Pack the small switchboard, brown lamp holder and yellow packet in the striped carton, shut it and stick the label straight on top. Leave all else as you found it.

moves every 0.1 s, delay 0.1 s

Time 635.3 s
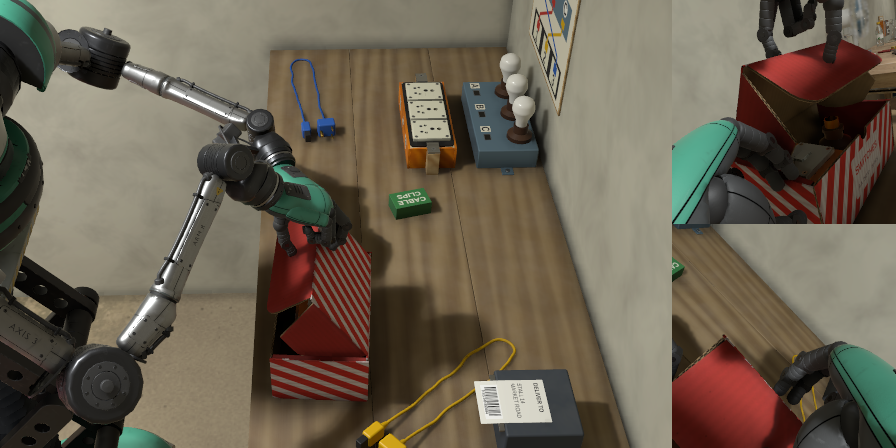C541 R495740515508600502597492524046t514516624i523577625m506577625r491541565l479539559e427735439 L487768546501578437432547556025t515473624i524432626m506434625r490460566l479461560e396725621

R494514496505501482500t500507499i500493499m500498500r499500497l501501498 Li499503499m500499501
R493515496504500483500t500499501i500497500m500502501r500500497l500501498 Li499504499
R492515496504500483500r500501498 Li498504499
R493514496504500484500 Li498505500
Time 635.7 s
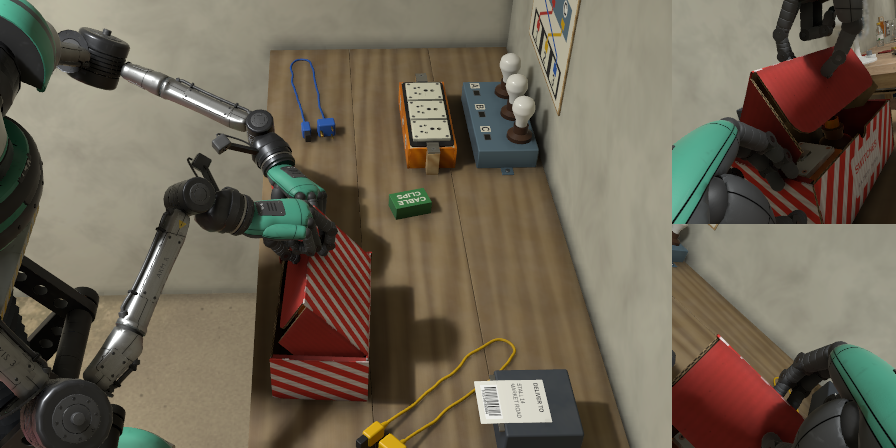C541 R493745514536593508591463521030t516527623i524573625m506571624r490541561l479540555e417741431 L487768546502577437432547556025t515473624i525431625m506434625r490460566l479461560e395726621

R494513497504500486500t499498501i500500501r500500502l500500502 Lm501498501
R495513497503500487500t499496501m500501501r500501503l501498503 Li498506500m501497501
R495513497503500487500t499495501i499500500r500500504l501498503
R494515497503500487500t498496500i500499499r500500502l500499502
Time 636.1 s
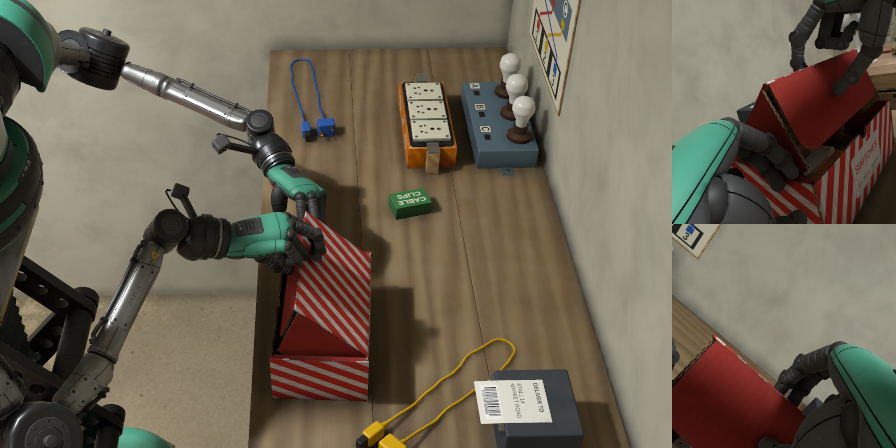C541 R490748514554583512581444518035t516523624i524574626m506573625r490541562l479540556e408745426 L487768546502577437432547556025t515473624i525432626m506435625r490460566l479461560e395726621

R492518497504500486500r500500502 Li497506499
R491520497504499486500t498498500i500499500m500501500r500500502l500500501e483506498 Li497506498
R490522497503499488500r500499501l500501501 Li497507498m500496501
R490518498501500495500t498494500i499503500m500505500r500499501
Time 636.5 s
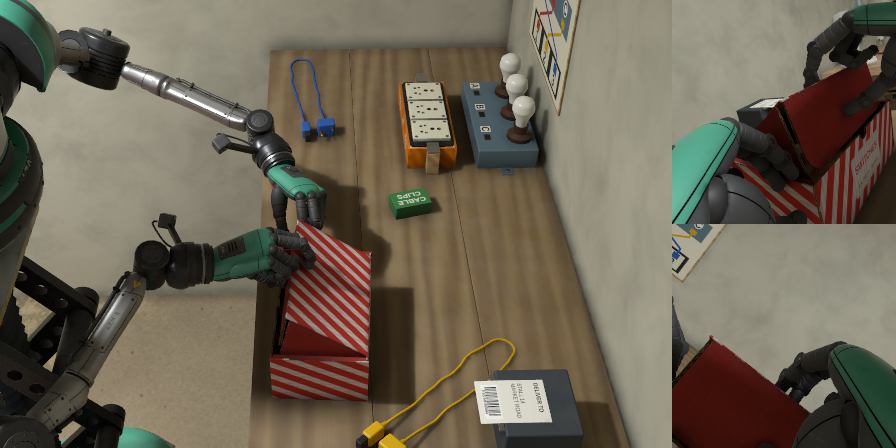C541 R488754514569570516569429515041t516519624i524575625m506574625r490541565l479538559e399748423 L487768546502577437432547556025t515473624i524432626m506435625r490460566l479461560e395726621

R491511499498500506500i499503500m500505500
R493506500497500514500t499494500i499504500m500506500 Li498507498m501495502
R492506500496500517500i500503499m500506499
R490510500496499516500t501498500 Li498508498m501494502
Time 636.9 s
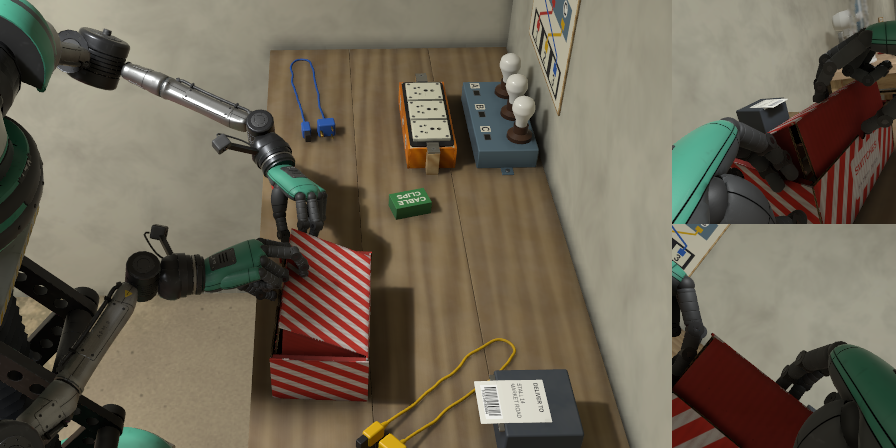C541 R484759513566574514572433516054t514513624i523582626m506581626r490540566l478539559e397748423 L487768546502577437432547556024t515473624i524432626m506435625r490460566l479461560e395726621

R490516500497499515500t501500500
R491521500497500513500i500496500 L499503499
R493524499498500510500i500495500m500497500 L499492502m501493502
R495520499499500507500i500494501e505500506 L500481505i498508498m501493502
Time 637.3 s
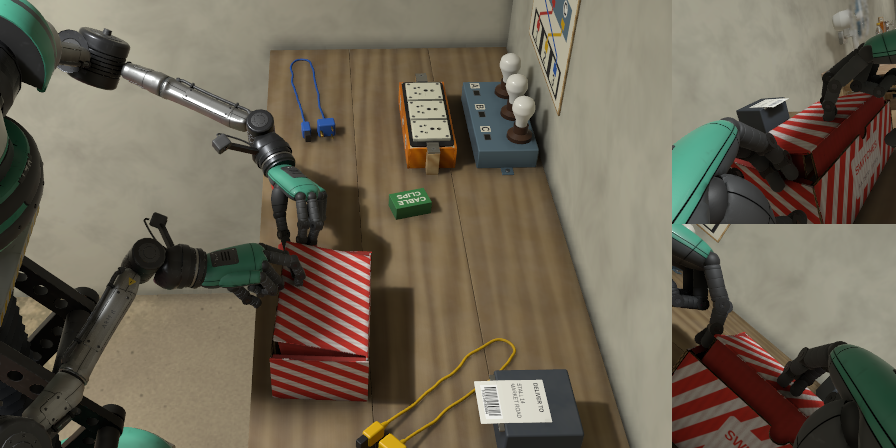C541 R480765514548587511585451519061t515511624i523587625m506587625r490540566l478539559e399748424 L487768546501578437432547556024t515473624i524433625m506435625r490460566l479461560e395725621

R497510499m500495501 L500473508i500501500m500498501
R496498498m501495501 L498478506i501495501m499504499
R493488499m501494500 L499490502i502494502
R492479499i500499500m500495500
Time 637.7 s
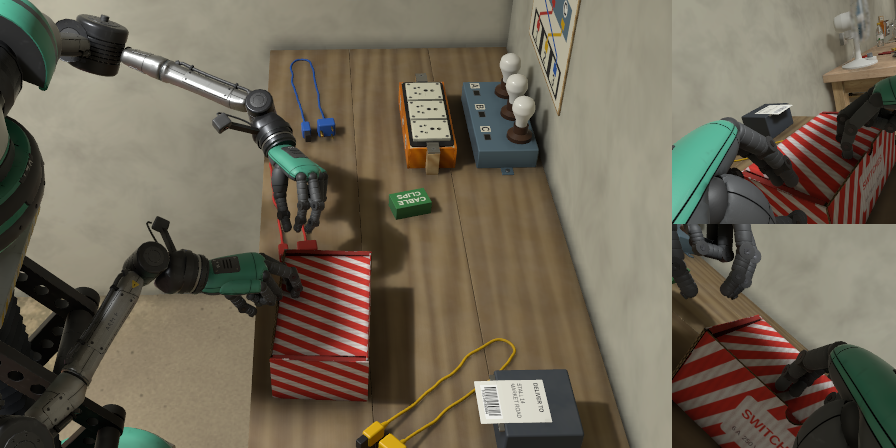C541 R478769514543590510588456520057t515511624i523582626m506585626r490540566l478539559e399748424 L487759549501578438431546557024t515473624i522438624m507430626r490460566l479461560e395720625

R492475499i500501500m500499500
R494481499m500501500 Lm500501500
R497490499m500502500 L498500499
hold
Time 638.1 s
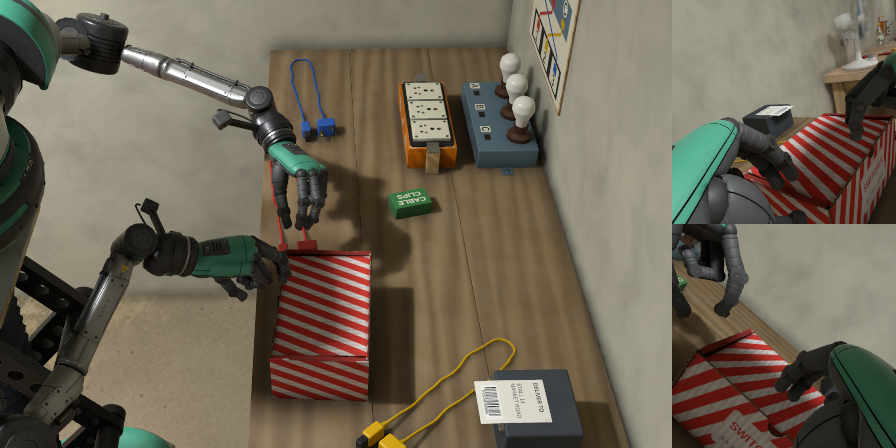C541 R475760514543590510588456520055t515511624i523582626m507581625r490540566l478539559e400748425 L487759549501578438431545557025t515473624i524434626m506433625r490460566l479461560e395720625

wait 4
R499501499
hold
hold
R514491487500503497500t500501500i500499500m500499500 L508494491502498506500t500495500i500506500m500505500
R528481474500505495500t500507500i500497500m500496500r500500499l501500499 L517488484505496513500
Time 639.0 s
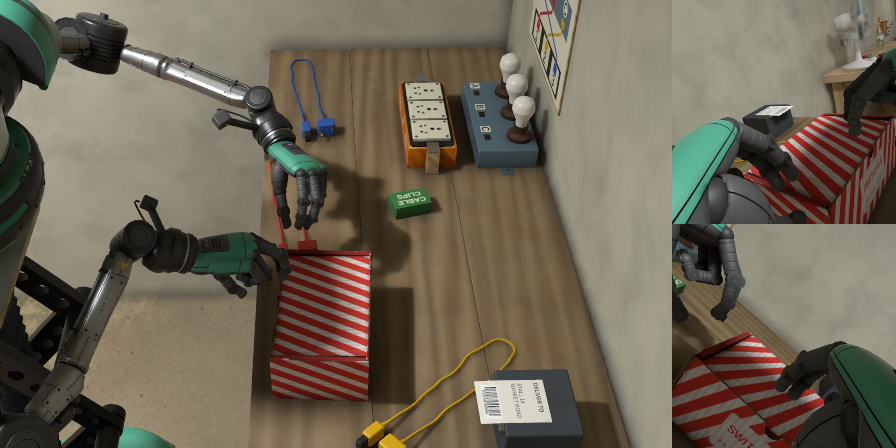C541 R475759514543590510588456520055t515512624i523582626m507582625r490540566l478539559e400748425 L487759549501578438431545557024t515473624i524434626m506434625r490460566l479461560e395720625

R534478467500506494500t500502500i500498500m500498500r499500500l501500500e516489493 L522485481506495516500t500495500i500507500m500506500
R535479466500507494500t500505500i500495500m500495500r500500501e516489494 L521486480506494516500t500496500i500507500m500506500
R536481467500507494500t500504500i500495500m500495500r500500501l500500501e514491496 L520486481505494516500t500496500i500507500m500506500
R536483469500506494500i500495500m500495500e513491497 L520486482504494516500t500496500i500507500m500506500
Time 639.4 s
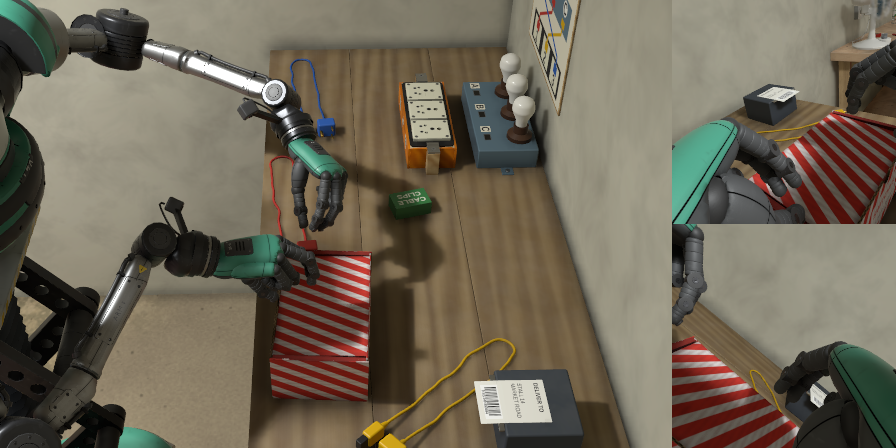C541 R487751504549587506586450513049t515515624i523580626m507580625r490540566l479539559e404744420 L494754544489581442421528555013t515468624i524441626m506440626r490460566l479461560e407716621

R537489469500505494500t500504500i500494500m500495500e512492497 L520487482503494516500t500495500i500506499m500506499
R540495468501505493500t500504500i500494500m500495500e510493498 L518487483503495515500t500495500m500505500
R541502469501504493500t500504500i500495500m500495500e509494500 L511492489502497509500t500495500m500503500
R541508470501502494500t500504500 Lt500495500
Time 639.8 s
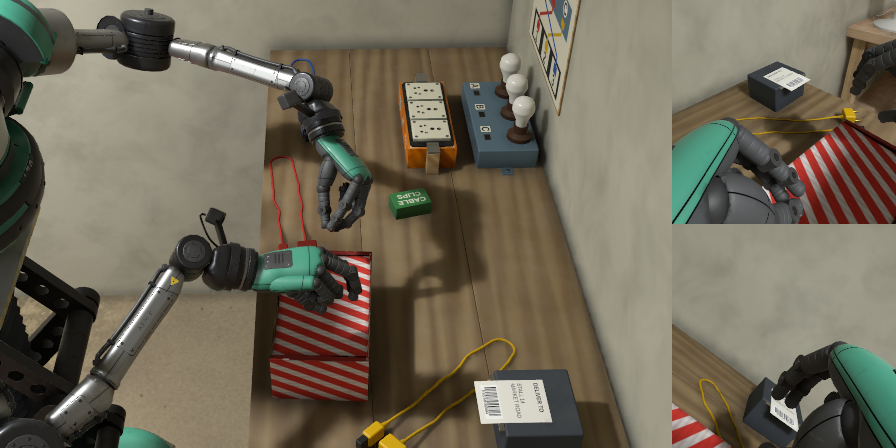C541 R506744489558581502581442505036t515521625i523571626m507572625r490540566l479539560e407740416 L503748535472579445412503548000t515462625i524450625m506448625r490460566l479461560e421712613

R540514473501501494500t500506499i500496499m500497499r500500499l500500499 Lt500496499i499502500m500502499r500500499
R540518474501500494500t500502500i500499500m500499500l500499500 Lt501491497i498504499m500505498r500500497l500500498
R540521475501500495500l501500500 Lt500494497i499503498m500504498l501500497
R541522474501500495500l501500500 Lt500497499i499502499m500502499r500500497
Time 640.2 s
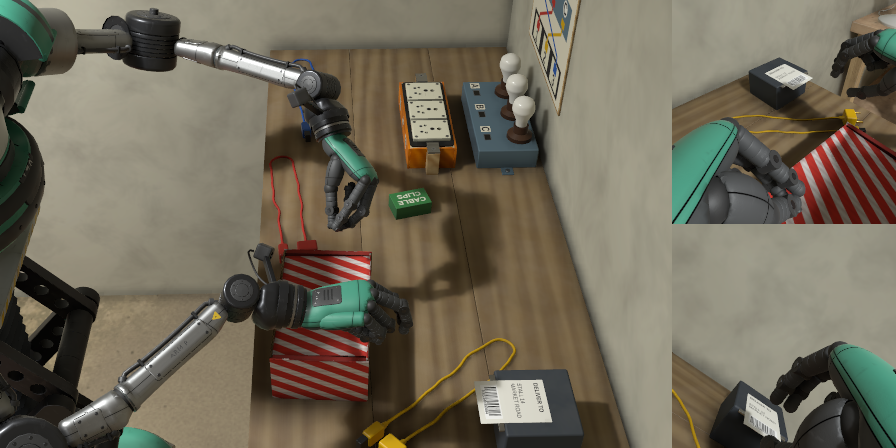C541 R525749476565576501576435503026t515526624i523567625m507568625r490540566l479539559e410738416 L504747535471579445412500547000t515458624i524450626m506450625r490460565l479461559e422711611

R541522474501500494500i500501500e518500519 Lr500499498l500499498
R537520477500499495500e518500522 Lt500496499r500499498
R522513486500499497500e513501518 Ll500499499
Re507500511
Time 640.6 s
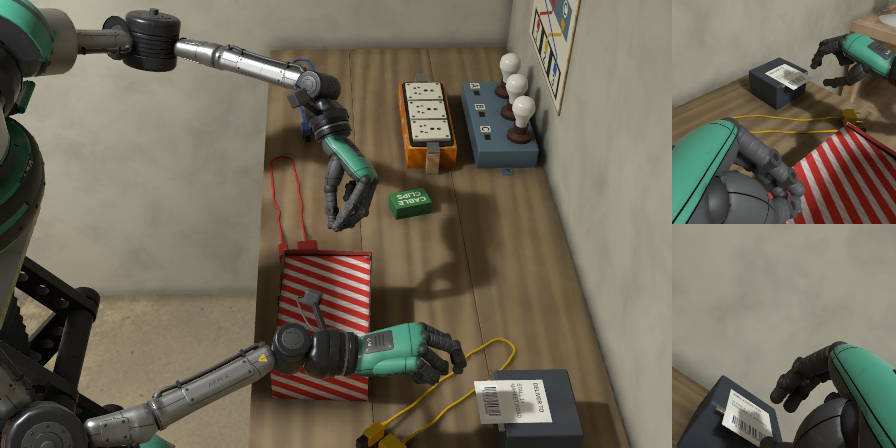C541 R541757467569572502572431502028t515525625i523568626m507568625r490540566l479539559e415738422 L505747535471579445412500547000t515459624i523450625m507450625r490459562l479460556e422711611

hold
hold
hold
hold
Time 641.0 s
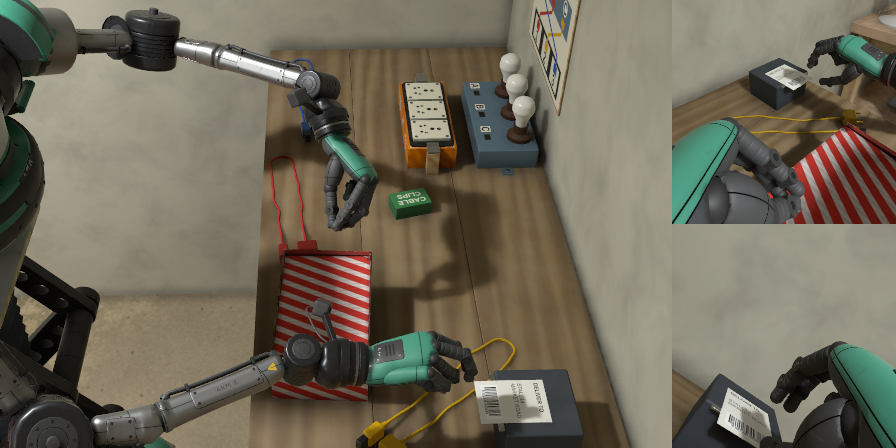C541 R545758465570571502571429503028t515525625i523569626m507568625r490540566l479539559e415738423 L504747535471579445412501547000t515459624i523450625m507450625r490459561l479460555e422711611

hold
R499501499
R500502499
R505510498
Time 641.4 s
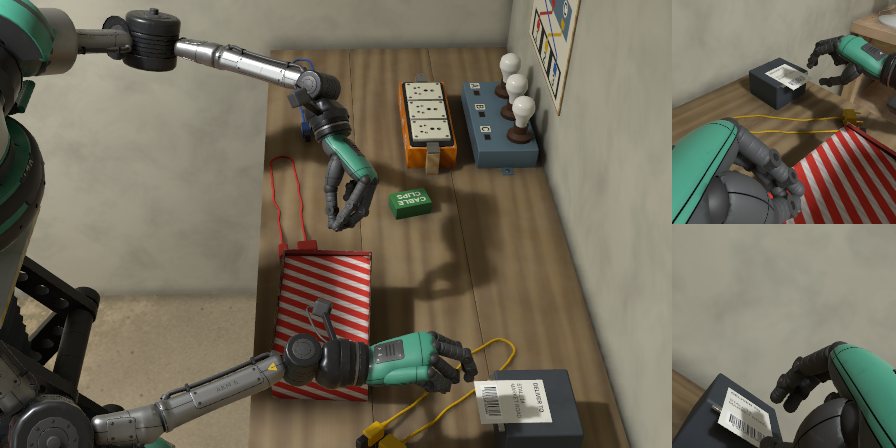C541 R545759465570571502571430503028t515525625i523569626m507568625r490540566l479539559e415738423 L505747535471579445412500547000t515459624i523450625m507450625r490459561l479460555e422711611

R510520497500501500500
R512524496
R512524497500501499500
R513518497
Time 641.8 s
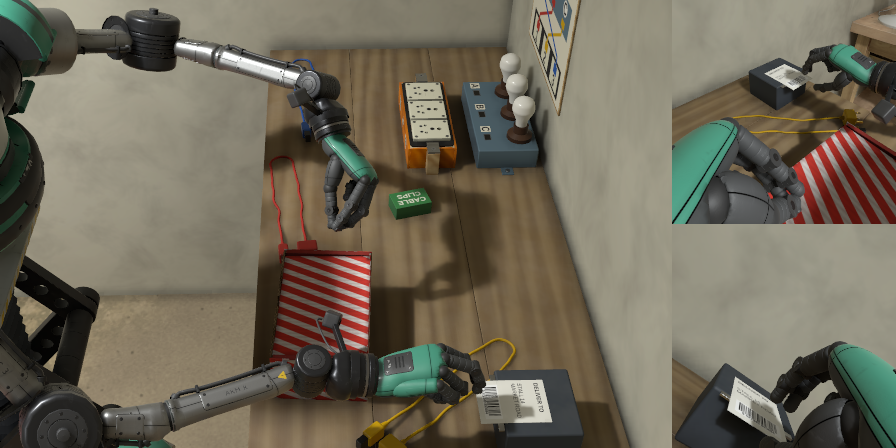C541 R549766464570571502571430502028t515525625i523569626m507568625r490540566l479539559e417740429 L504747535471579445412501547000t515459624i523450625m507450625r490459561l479460555e422711611

R514512498
R516506498e520490525
R514503499e520487521
R508501499e514490514
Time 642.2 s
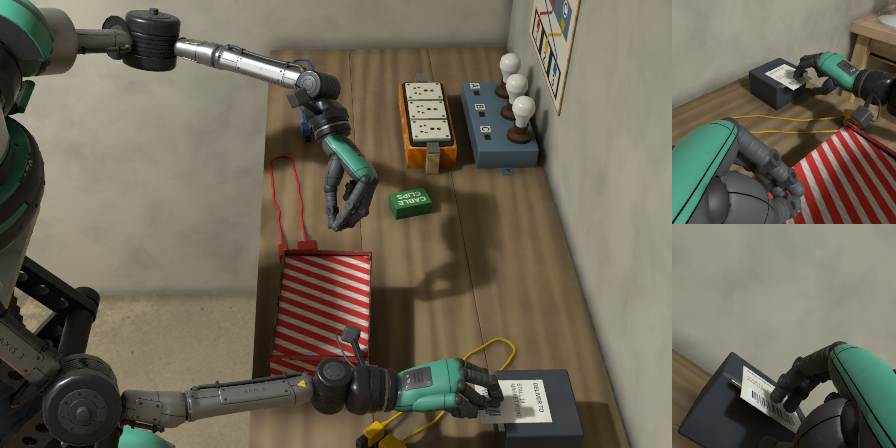C541 R556772464571571502571429502028t515525625i523569626m507568625r490540566l479539559e422739440 L504747535471579445412501547000t515459624i523450625m507450625r490459561l479460555e422711611

hold
hold
Rt500503500i500497500m500497500
Rt500506500i500494500m500495500
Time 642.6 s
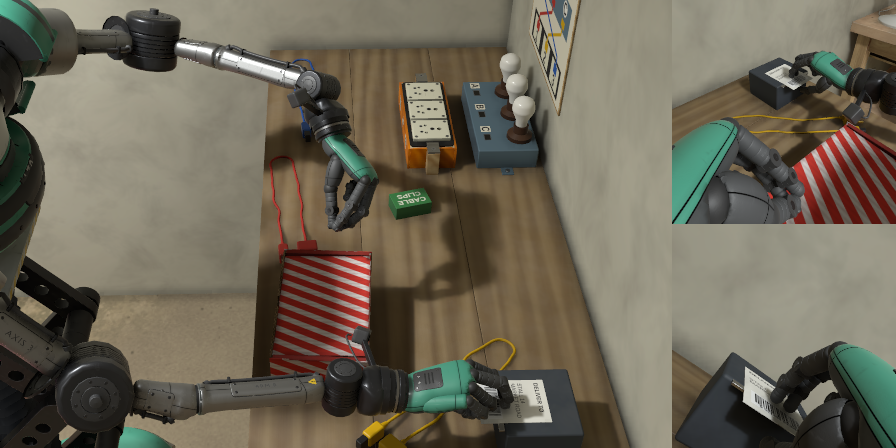C541 R558772464571571501571429502028t515525625i523569626m507568625r490540566l479539559e425738442 L505747535471579445412500547000t515459624i523450625m507450625r490459561l479460555e422711611

Rm500495500
Rt500505500i500494500m500500499
Rt500505500i500500499
Rt500505500m500501500
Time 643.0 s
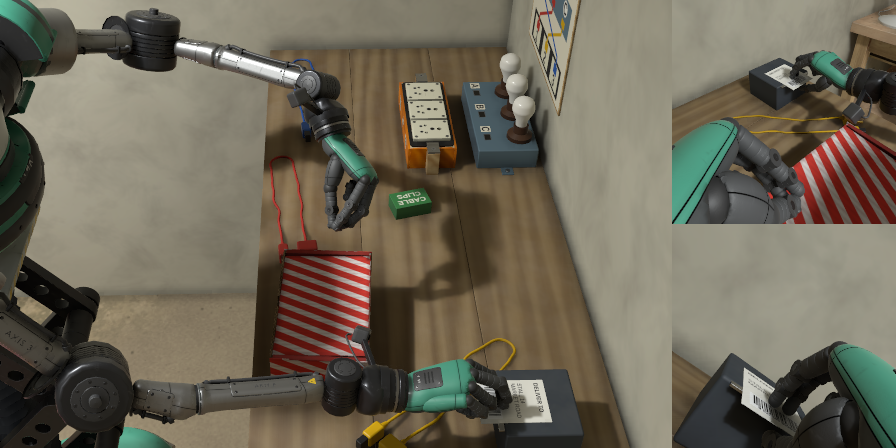C541 R558772464571570501570429502019t515531625i524564626m507565626r490540566l479539559e425738442 L504747535471579445412501547000t515459624i523450625m507450625r490459561l479460555e422711611

Rt500505500
Rt500505500
Rt500505500i500501500
Rt500505500
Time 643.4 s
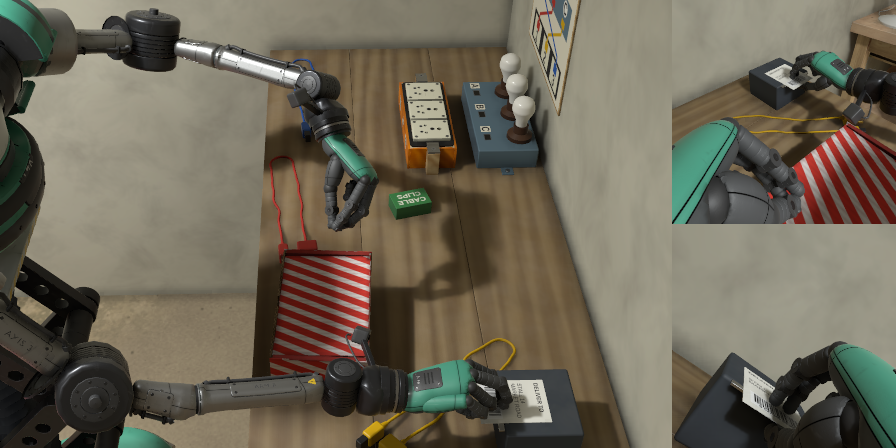C541 R558772464571571501571429502014t515537625i524565625m507567626r490540566l479539559e425738442 L504747535471579445412501547000t515459624i523450625m507450625r490459561l479460555e422711611

Rt500505500
Rt500504498i500498500m500497499
Rt500505497i499497499m499495498r500500498l500500498
Rt500503498r500500497
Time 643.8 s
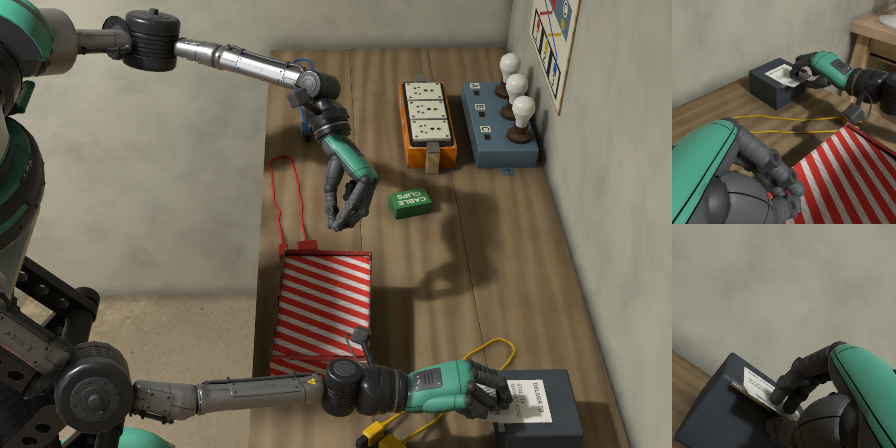C541 R558772464571571501571429502008t516543624i524566625m507567626r490540566l479539559e425738442 L504747535471579445412501547000t515459624i523450625m507450625r490459561l479460555e422711611

Rr500500497l500500497
Rm500497499r500501497
Rl500501498
hold
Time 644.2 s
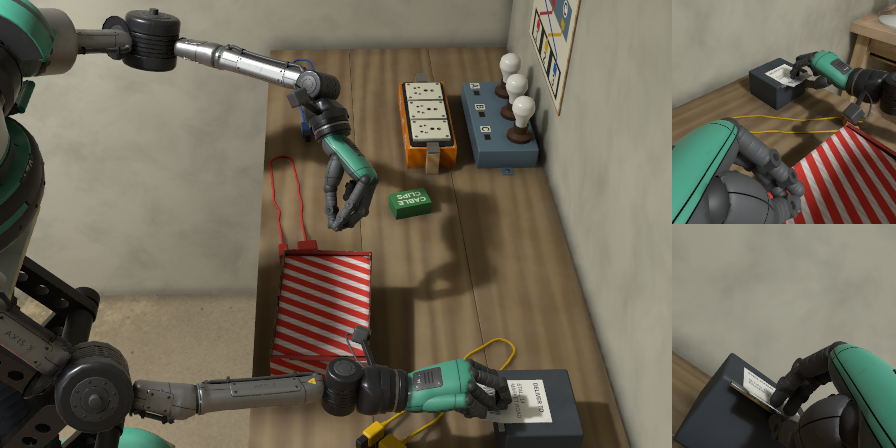C541 R558772464571570501570429502005t516545623i523564624m506565625r490541562l479539556e425738442 L504747535471579445412501547000t515459624i523450625m507450625r490459561l479460555e422711611

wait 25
R498497499
R499494499
R504489499
R508483498
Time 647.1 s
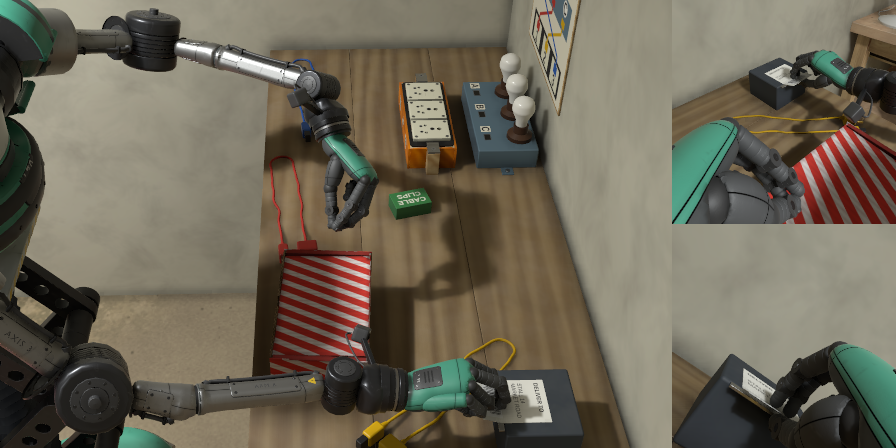C541 R558771464571571501571429502003t516545623i523564624m506563624r490541561l479540555e425737441 L504747535471579445412501547000t515459624i523450625m507450625r490459561l479460555e422711611

R513477499
R518473498
R522468499t501513496i500499500r500500499l500500499
R522466499
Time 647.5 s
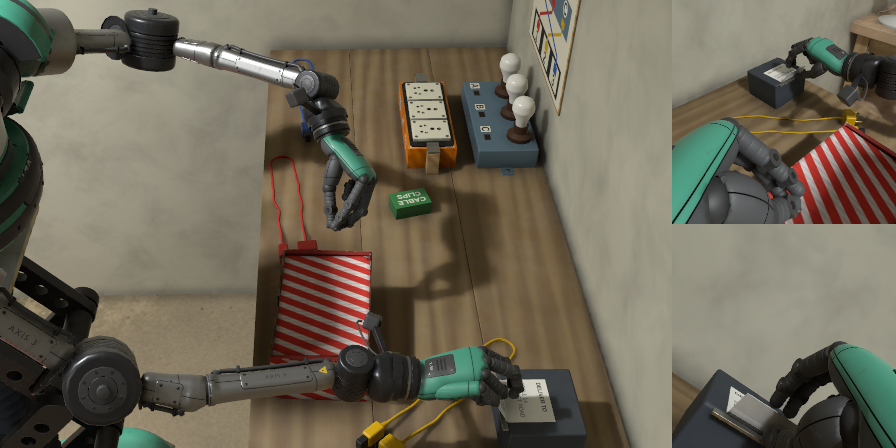C541 R563764464570571501571430502017t514531626i523563624m506562624r490541561l479540555e430732441 L504746535471579445412501547000t515459624i523450625m507450625r490459561l479460555e422711611

R519462500t502515496
R511462501
R491471507500501497500t500503499m500499500
R470482514500500494500t499497502i501499501m500498501r500499506l500499505
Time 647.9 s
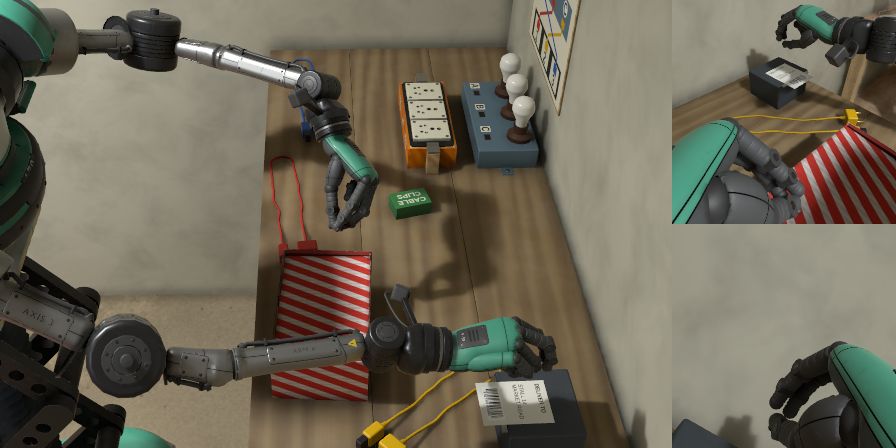C541 R572751464571571502571429502002t516545622i523562624m506562624r490541560l478540554e437722442 L505747535471579445412500547000t515459624i523450625m507450625r490459561l479460555e422711611

R457490519500500492500e475529483
R453492522500500491500i501498501m500497501
R450495525500500490500i500496500m500496500
R453496523500500491500i500495500m500496500
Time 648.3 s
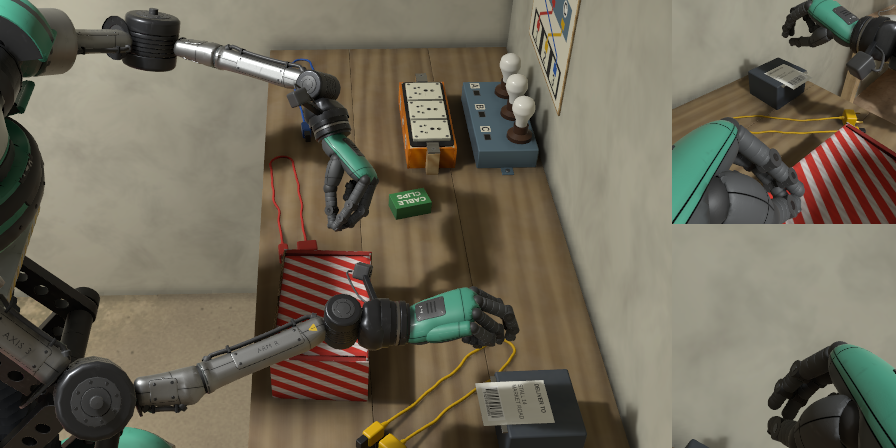C541 R557743472578563501563422502003t515543624i524562625m506560625r490540566l478539559e426733432 L504746535471579445412501547000t515459624i523450625m507450625r490459561l479460555e422711611

R471498513t500501500i500495500m500495500
Ri500495500m500496500
R498501498501500499500i500495500m500495500
R499501498i500495500m500496500
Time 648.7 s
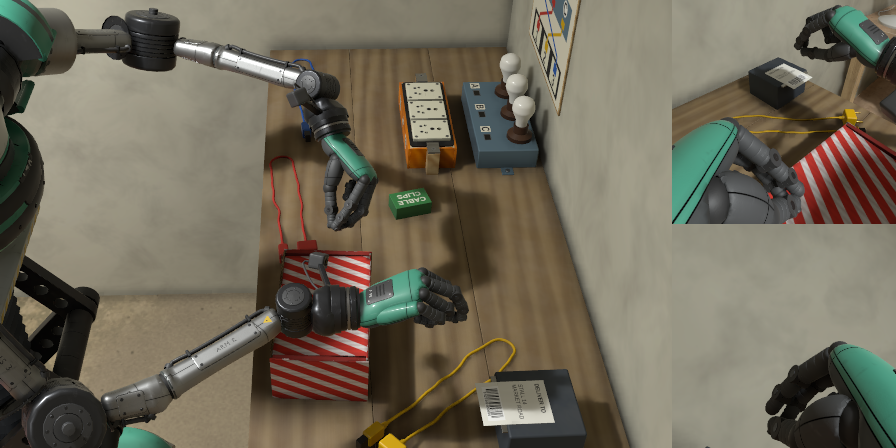C541 R545741479582557500557418502000t515543624i524556625m506555625r490540566l478539559e418740431 L504747535471579445412501547000t515459624i523450625m507450625r490459561l479460555e422711611

Rt500505498i499498499m500498499r500500499l501500500
Rt501511496i498495498m500496497r500500497l501501498
R498500499t500505499i499499499m500499499
Rr500500497l500500497
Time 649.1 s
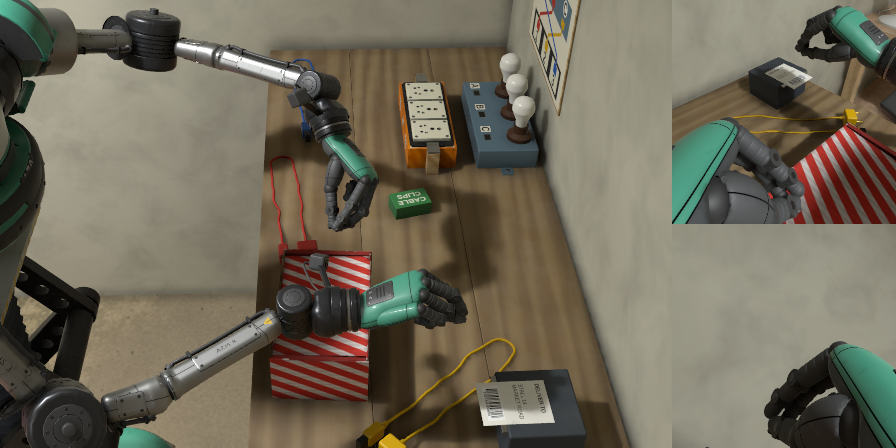C541 R545741479582557501557418502000t515544624i524553625m506552625r490540566l479539559e417741431 L505747535471579445412500547000t515459624i523450625m507450625r490459561l479460555e422711611

Rr500500497l500500498
Rr500501498l500500498
hold
Rr499501499
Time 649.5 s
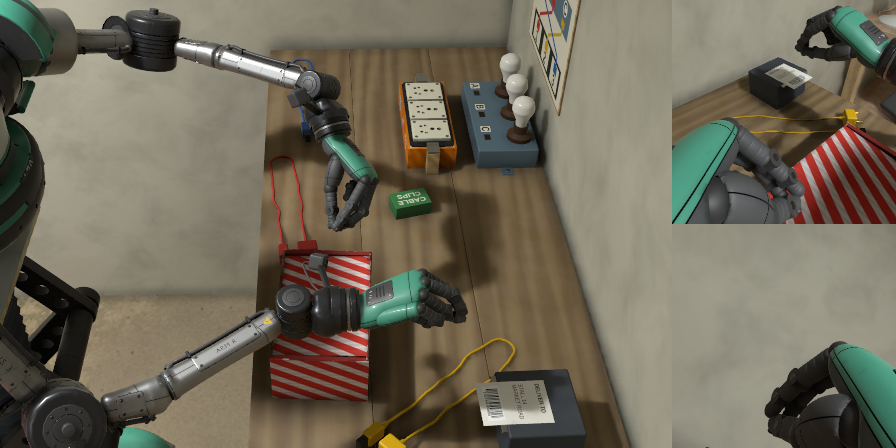C541 R545741479583556501556417502000t515544624i524553625m506553625r490541561l479540555e417741431 L504747535471579445412501547000t515459624i523450625m507450625r490459561l479460555e422711611

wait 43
R499503496500500501500
R500517483500499505500t500501499i500500499m500500499r500500501
R502532468500498510500t500492500i500506500m500507500r500500502l500500502
R502540460501498512500t500484500i501513501m500513500r500499505
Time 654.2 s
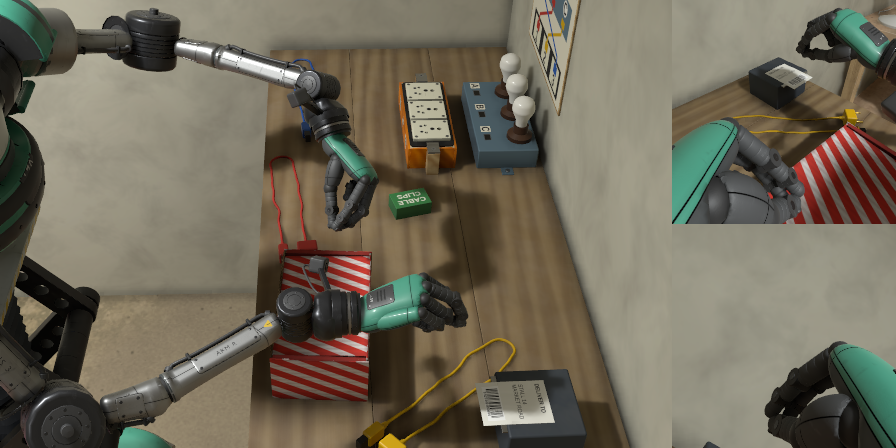C541 R545744476581559501559419502000t515544624i524554625m506553625r490541561l479540555e417740429 L504747535471579445412501547000t515459624i523450625m507450625r490459561l479460555e422711611

R502538461501498511500t500482500i500513500m500514500
R501524476500499507500i500509500m500509500r500500502l500500502
R500508491r500500501
R498501499
